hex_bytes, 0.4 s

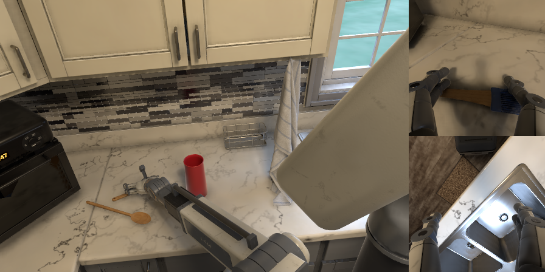R 639 698 693, 0 100 0, -76 0 66, 126, tips 0 -75 146, 12 74 147, -12 74 147. L -328 850 899, -52 51 69, 83 9 55, 98, tips 0 58 146, 12 -57 147, -12 -57 147. Camera 870, -4 57 82, 100 7 0

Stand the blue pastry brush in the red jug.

80080080080080080000080080080080080080080080080098781B7717406F19E171E8007608018008E37AF8008E17AE
